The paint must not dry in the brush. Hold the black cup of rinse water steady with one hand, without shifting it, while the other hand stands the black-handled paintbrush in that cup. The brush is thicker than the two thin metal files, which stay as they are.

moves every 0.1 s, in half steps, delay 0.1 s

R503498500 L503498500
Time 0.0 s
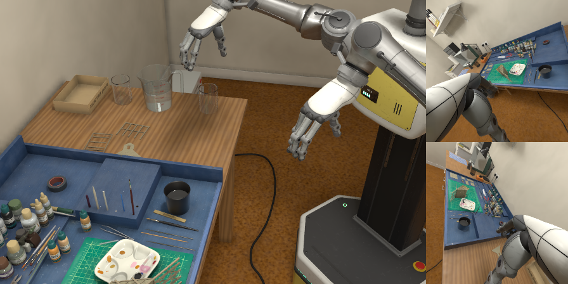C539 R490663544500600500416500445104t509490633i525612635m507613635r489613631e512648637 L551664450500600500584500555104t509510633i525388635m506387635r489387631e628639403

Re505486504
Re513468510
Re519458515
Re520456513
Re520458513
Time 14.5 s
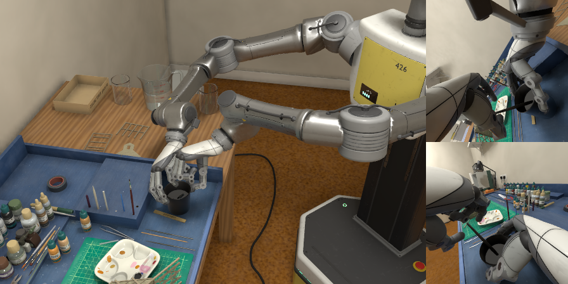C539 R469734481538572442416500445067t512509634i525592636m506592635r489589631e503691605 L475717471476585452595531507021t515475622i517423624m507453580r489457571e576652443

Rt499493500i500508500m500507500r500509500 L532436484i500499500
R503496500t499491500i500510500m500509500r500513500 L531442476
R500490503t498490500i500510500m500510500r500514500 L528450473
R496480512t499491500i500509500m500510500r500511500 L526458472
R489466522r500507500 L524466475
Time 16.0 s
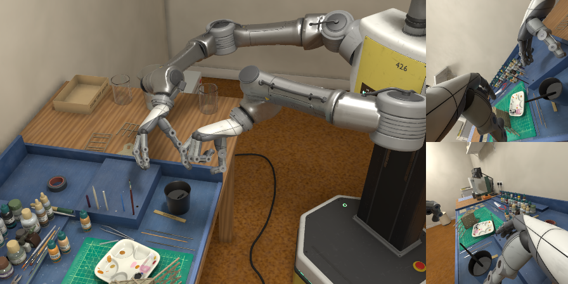C539 R459713495538572442416500446099t509494634i525609636m506609636r489609632e503680615 L487696462476585452595531507028t515480622i517419624m507453580r489457571e587637431

hold
hold
hold
hold
hold
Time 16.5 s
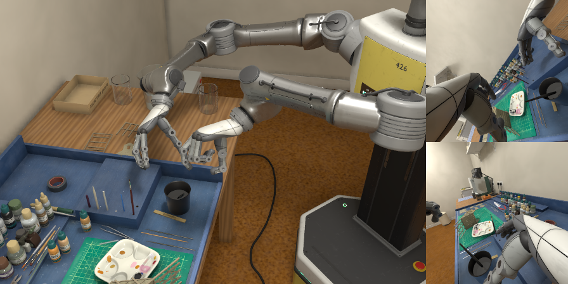C539 R459713495538572442416500446099t509494634i525609636m506609636r489609632e503680615 L487696461476585452595531507028t515480622i517419624m507453580r489457571e587637431

hold
hold
hold
hold
hold
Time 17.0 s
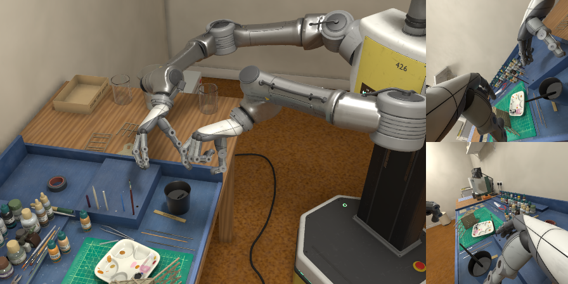C539 R459713495538572442416500446099t509494634i525609636m506609636r489609632e503680615 L487696461476585452595531507028t515480622i517419624m507453580r489457571e587637431

done
